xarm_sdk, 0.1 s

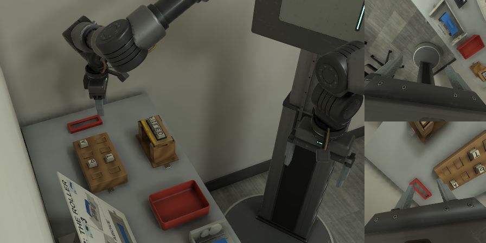R 277 -594 907, -1 0 -100, 85 53 0, 60. L 371 112 1120, 0 0 -100, 0 -100 0, 110. Base. Camera 1111 213 1905, -62 -38 -68, -53 85 2
right.set_servo_cartesian([276.8, -593.5, 907.4, -179.8, -0.4, 122.1])
right.set_gripper_position(462)
left.set_servo_cartesian([370.6, 112.3, 1120.2, 180.0, 0.0, 0.1])
left.set_gripper_position(850)
base.move(0.0, 0.0, 0.0)

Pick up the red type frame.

right.set_servo_cartesian([281.4, -651.8, 904.1, -180.2, 0.2, 139.6])
left.set_servo_cartesian([370.5, 112.0, 1120.2, 180.0, 0.0, 0.1])
base.move(-0.3, 0.0, 0.0)
